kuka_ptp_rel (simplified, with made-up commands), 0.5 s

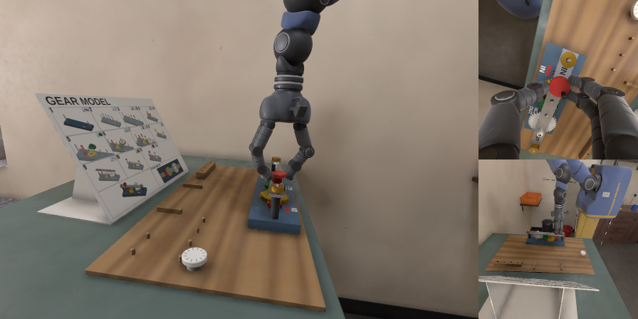R joints -7 125 -13 132 -51 12 125, 466 -553 125, 1 0 -100, 99 17 1, 29, tips 0 -26 176, 15 27 177, -15 24 177. Torso joints 603. Base. Camera 543 -32 272, 3 -97 -24, -100 -4 6

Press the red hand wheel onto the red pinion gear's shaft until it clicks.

PTP_REL {A1 -0.18, A2 0.00, A3 0.18, A4 -0.03, A5 0.00, A6 -0.01, A7 0.08}
GRIP(42.0)
SET_thumb({thumb_x 0.0, thumb_y -16.3, thumb_z 3.5})
SET_index({index_x 0.0, index_y 14.6, index_z 2.3})
SET_middle({middle_x 0.0, middle_y 15.4, middle_z 2.3})
